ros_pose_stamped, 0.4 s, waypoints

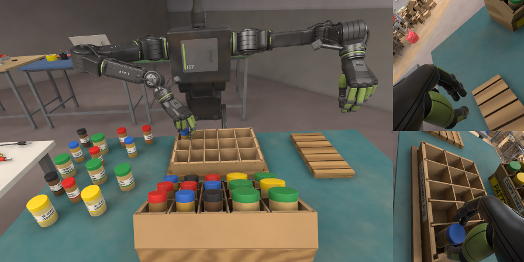R 389 -62 881, -1 1 -100, 57 82 1, 42, tips 15 18 124, 24 76 126, 6 75 125, -10 40 62, -22 39 57. L 481 457 1004, 0 -1 -100, -100 0 0, 15, tips 15 -32 124, 24 -62 126, 7 -62 125, -10 -41 66, -21 -39 59. Base. Camera 1116 46 1317, -85 -7 -51, -4 100 -7
right_pose: {position: {x: 0.3893, y: -0.0619, z: 0.8807}, orientation: {x: -0.300, y: -0.954, z: -0.006, w: 0.005}}
right_gripper: {position: 0.0423}
right_thumb: {thumb_x: 0.0153, thumb_y: 0.0181, thumb_z: 0.1244}
right_index: {index_x: 0.0240, index_y: 0.0756, index_z: 0.1255}
right_middle: {middle_x: 0.0064, middle_y: 0.0752, middle_z: 0.1250}
right_ring: {ring_x: -0.0099, ring_y: 0.0402, ring_z: 0.0622}
right_little: {little_x: -0.0215, little_y: 0.0394, little_z: 0.0569}
left_pose: {position: {x: 0.4808, y: 0.4574, z: 1.0041}, orientation: {x: 0.705, y: -0.709, z: 0.001, w: 0.004}}
left_gripper: {position: 0.0149}
left_thumb: {thumb_x: 0.0150, thumb_y: -0.0318, thumb_z: 0.1242}
left_index: {index_x: 0.0240, index_y: -0.0617, index_z: 0.1256}
left_middle: {middle_x: 0.0067, middle_y: -0.0616, middle_z: 0.1253}
left_ring: {ring_x: -0.0102, ring_y: -0.0406, ring_z: 0.0660}
left_little: {little_x: -0.0214, little_y: -0.0388, little_z: 0.0593}
base: {forward: 0.0000, left: 0.0000, turn_left: 0.000}

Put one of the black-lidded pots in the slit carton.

right_pose: {position: {x: 0.4156, y: -0.1075, z: 0.9097}, orientation: {x: -0.345, y: -0.939, z: -0.005, w: 0.004}}
right_gripper: {position: 0.0420}
right_thumb: {thumb_x: 0.0155, thumb_y: 0.0184, thumb_z: 0.1245}
right_index: {index_x: 0.0240, index_y: 0.0762, index_z: 0.1255}
right_middle: {middle_x: 0.0064, middle_y: 0.0757, middle_z: 0.1250}
right_ring: {ring_x: -0.0099, ring_y: 0.0401, ring_z: 0.0655}
right_little: {little_x: -0.0216, little_y: 0.0394, little_z: 0.0596}
left_pose: {position: {x: 0.4808, y: 0.4575, z: 1.0041}, orientation: {x: 0.705, y: -0.709, z: 0.001, w: 0.004}}
left_gripper: {position: 0.0148}
left_thumb: {thumb_x: 0.0150, thumb_y: -0.0318, thumb_z: 0.1244}
left_index: {index_x: 0.0239, index_y: -0.0623, index_z: 0.1257}
left_middle: {middle_x: 0.0073, middle_y: -0.0620, middle_z: 0.1244}
left_ring: {ring_x: -0.0103, ring_y: -0.0405, ring_z: 0.0650}
left_little: {little_x: -0.0206, little_y: -0.0390, little_z: 0.0595}
base: {forward: 0.0001, left: -0.0001, turn_left: 0.000}
